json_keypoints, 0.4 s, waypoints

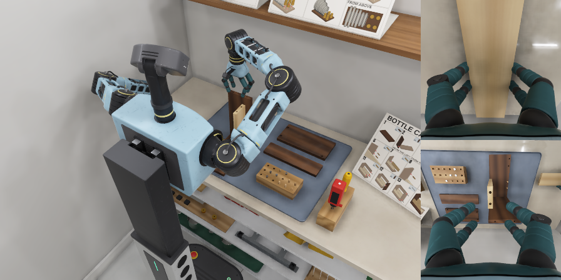R 460 6 393, 0 0 -100, -2 100 0, 50, tips 18 -33 131, 19 33 131, -19 34 131, -19 -33 131. L 422 459 24, 1 0 -100, -100 0 -1, 62, tips 18 38 130, 19 -40 131, -19 -40 131, -19 39 131. Base. Camera -505 -671 1291, 53 47 -71, 60 -80 -8
{"right": {"points": [460.6, 6.7, 513.4, 461.0, -28.7, 393.4, 459.5, 41.7, 393.3], "thumb": [18.1, -33.4, 131.3], "index": [18.6, 33.3, 131.1], "middle": [-18.6, 33.6, 131.2], "ring": [-18.6, -33.4, 130.7]}, "left": {"points": [421.3, 459.1, 143.9, 381.0, 459.2, 23.5, 463.5, 459.4, 24.2], "thumb": [18.4, 38.3, 130.4], "index": [18.6, -40.4, 131.3], "middle": [-18.6, -40.2, 131.2], "ring": [-18.6, 38.6, 131.0]}, "base": [0.0, 0.0, 0.000]}

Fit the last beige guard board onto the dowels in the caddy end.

{"right": {"points": [460.1, 6.4, 513.6, 460.4, -29.0, 393.6, 459.0, 41.6, 393.5], "thumb": [18.1, -33.2, 131.2], "index": [18.6, 33.0, 131.1], "middle": [-18.6, 34.1, 131.1], "ring": [-18.6, -33.5, 130.6]}, "left": {"points": [420.4, 459.1, 195.3, 387.3, 458.9, 75.0, 455.1, 459.1, 75.5], "thumb": [18.4, -0.9, 117.1], "index": [18.6, 17.6, 103.3], "middle": [-18.6, 16.6, 105.1], "ring": [-18.6, -16.3, 105.0]}}
